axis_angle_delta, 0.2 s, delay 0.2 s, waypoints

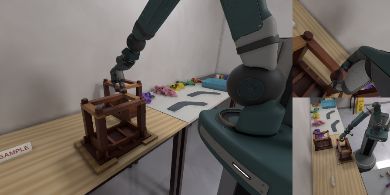R 390 -393 1082, 0 0 -100, 62 -79 0, 13, tips 15 28 124, 15 66 125, 7 45 63. Base. Camera 381 283 1267, -18 -93 -33, -98 19 0

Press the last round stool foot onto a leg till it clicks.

position: 0.1 -0.1 -0.1; gripper: 0.0; thumb: 0.1 1.1 -0.3; index: 0.2 -1.2 -0.3; middle: 0.0 0.0 0.1
base: -9.0 -0.6 8.5
